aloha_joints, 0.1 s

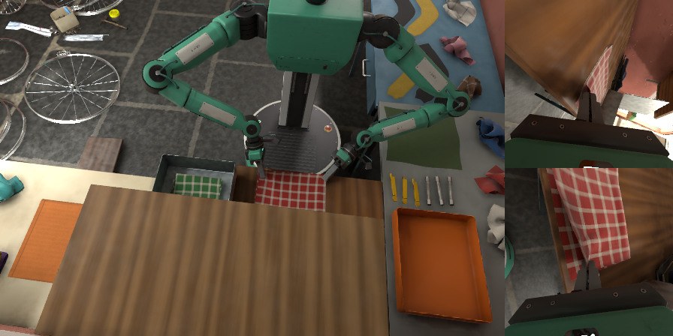R joints 89 43 -122 124 -151 50 15, 528 -124 27, 52 29 -80, 84 -1 54, 2. L joints 34 57 -73 125 -4 -31 151, 512 126 25, 69 -58 -44, 35 -27 90, 2. Torso joints 578. Base. Camera 1161 -70 1277, -46 -7 -88, -13 99 -1
[0.592, 0.988, -1.268, 2.174, -0.071, -0.534, 2.641, 0.02, 1.561, 0.755, -2.130, 2.166, -2.635, 0.865, 0.258, 0.02, 0.578, 0.000, 0.000, 0.000]

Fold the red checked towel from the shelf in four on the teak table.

[0.538, 0.984, -1.230, 2.175, -0.110, -0.519, 2.627, 0.00, 1.552, 0.755, -2.129, 2.175, -2.656, 0.880, 0.268, 0.01, 0.578, 0.000, 0.000, 0.000]
